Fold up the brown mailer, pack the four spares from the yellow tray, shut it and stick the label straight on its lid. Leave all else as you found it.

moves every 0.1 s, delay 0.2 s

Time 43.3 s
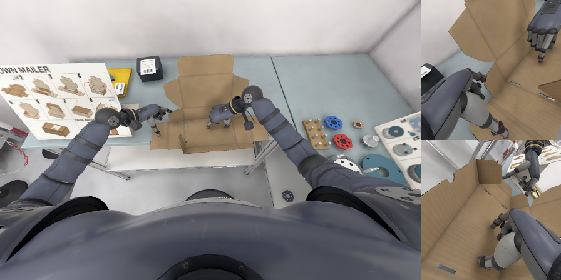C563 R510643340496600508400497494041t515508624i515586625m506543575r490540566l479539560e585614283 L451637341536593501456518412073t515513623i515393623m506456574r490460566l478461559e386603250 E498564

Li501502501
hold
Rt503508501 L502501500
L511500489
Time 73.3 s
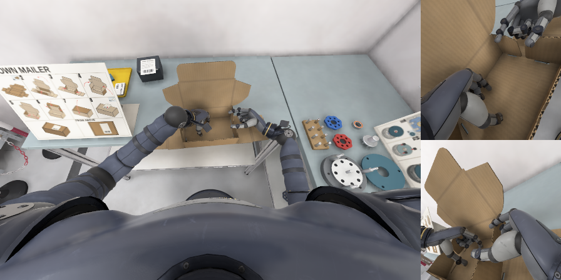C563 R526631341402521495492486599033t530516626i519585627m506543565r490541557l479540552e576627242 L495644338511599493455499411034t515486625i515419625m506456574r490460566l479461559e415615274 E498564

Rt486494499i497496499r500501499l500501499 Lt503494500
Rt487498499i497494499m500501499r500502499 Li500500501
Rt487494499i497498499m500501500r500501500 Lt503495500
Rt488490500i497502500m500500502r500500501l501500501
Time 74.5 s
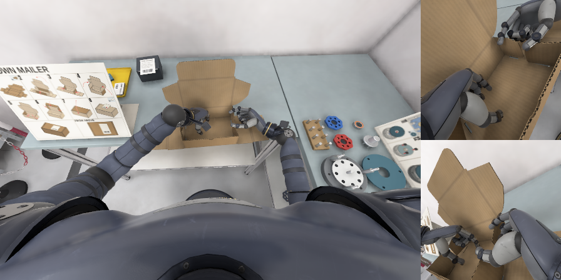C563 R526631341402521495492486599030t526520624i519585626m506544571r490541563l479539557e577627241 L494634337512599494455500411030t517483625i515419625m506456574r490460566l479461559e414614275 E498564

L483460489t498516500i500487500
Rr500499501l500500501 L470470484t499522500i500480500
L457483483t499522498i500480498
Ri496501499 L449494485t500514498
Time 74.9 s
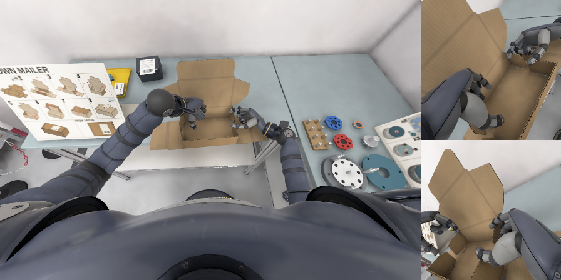C563 R526631341402521495492486599030t526520624i519585626m506544572r491541564l478539558e576626241 L484617331512599494455501411059t515503625i515402626m506456574r490460566l479461559e409610277 E498564

L446502488
L448508492502501499500
L456513496509503496500
L466515499516503492500
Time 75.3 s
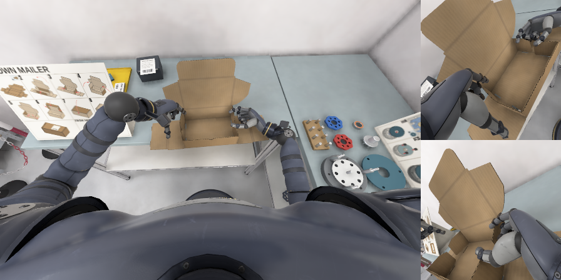C563 R526631341402521495492486599030t526520624i519585626m506544572r491540564l478539558e577626241 L464618326513599496455502411072t515512623i515395624m506456574r490460566l479461559e388602261 E498564

Rm500500501 L473516501521502490500
L476517501524500488500
L480515499524496486500
L484513496522492485500
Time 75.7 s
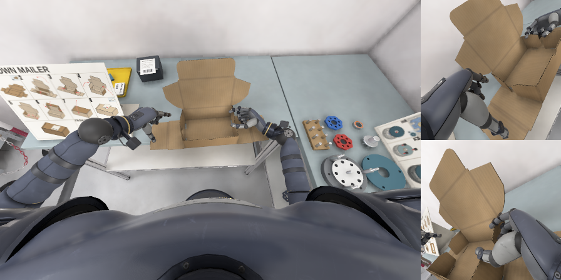C563 R526631341402521495492486599030t526520624i519586626m506544573r491540564l478539558e577627241 L451624327528593524455535418072t515512623i515394624m506456574r490460566l479461559e376591234 E498564

L490510491520489484500
L494507486520486484500
L497504482519483484500
L500503480519481484500
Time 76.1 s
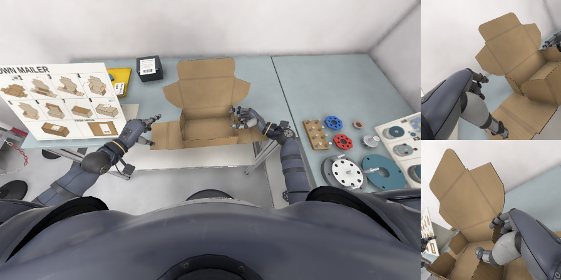C563 R526631341402521495492486599030t526520624i519586626m506544573r491540564l478539558e577626241 L446627323541572557479568430072t515512623i515394624m506456574r490460566l479461559e385595210 E498564

L502503480519479485500e561522459
L503503481519478486500e562519468
L503503482519477489500
L504504483518478491500
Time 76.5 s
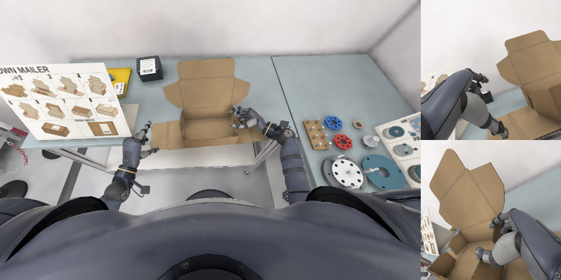C563 R526631341402521495492486599030t526520624i519586626m506544573r491540564l478539558e577626241 L445626315531542585516586452072t515512623i515394624m506456574r490460566l479461559e411604191 E498564

L503512488514482494500
L503521495510488496500e525514510
L502527500505494498500e504513516
L500527503e497511515
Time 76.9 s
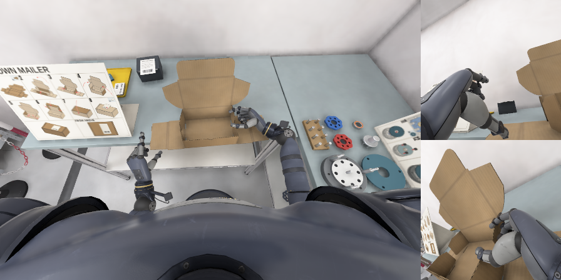C563 R526632341402521495492486599030t526520624i519586626m506544573r491540564l478539558e576627241 L445631309509519598534592479072t515512623i515394624m506456574r490460566l479461559e430610190 E498564

L500517504
hold
hold
hold
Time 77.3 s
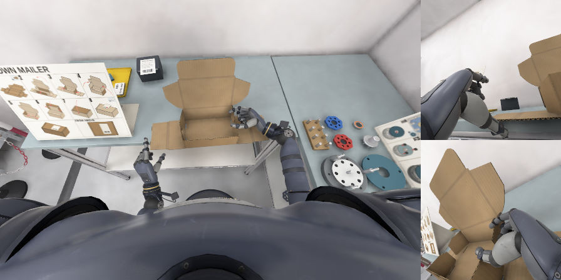C563 R526631341402521495492486599030t526520624i519586626m506544573r491540564l478539558e577627241 L445638310508518598535592480072t515512623i515394624m506456574r490460566l479461559e430613194 E498564

hold
hold
L500500500
hold
hold
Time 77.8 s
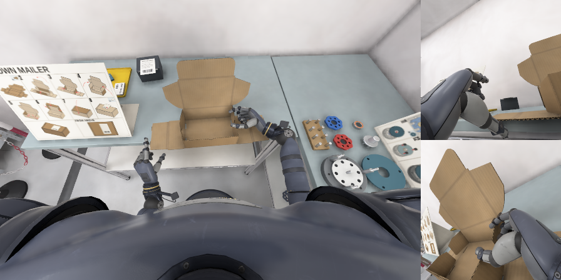C563 R526631341402521495492486599030t526520624i519586626m506544573r491540564l478539558e577627241 L445638310508518598535592480072t515512623i515394624m506456574r490460566l479461559e430613193 E498564

hold
R500513498497499499500t490487500i498501500r500500501
R500513497t490488500i498500500l500500501
R500513496495500499500m500500501r500500502
R500513496494500499500t491488501i497499500
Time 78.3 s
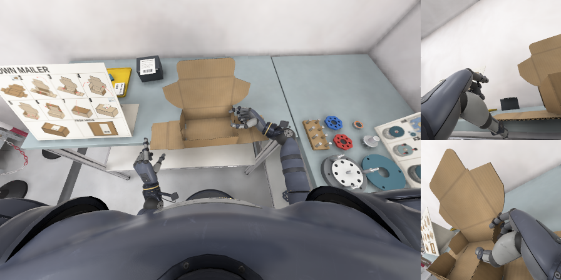C563 R526631341402521494491486599030t526520624i520586626m506544573r491540565l478539558e577626241 L445638309508518598535592480072t515512623i515394624m506456574r490460566l479461559e429613193 E498564

R501513495494499499500t489486501i496499500
R501514495495499499500t487484500i495499499
R500514497496499499500t485482499i494500499 L501501501
R500514497t483481499i493501499
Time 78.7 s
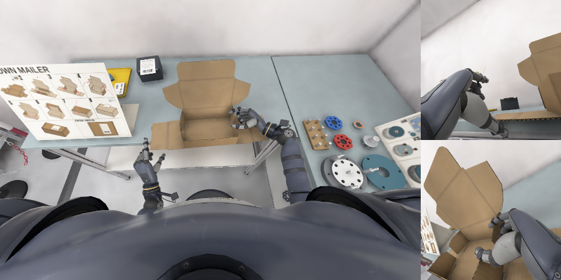C563 R526632340402520493491492599030t528519624i521584626m506544574r491540566l478539559e578626241 L445638309508518598535592480072t515512623i515394624m506456574r490460566l479461559e429613193 E498564

Rt481479499i492502500
Rt479479498
Rt477479497i493503499
Rt475480496i492503499
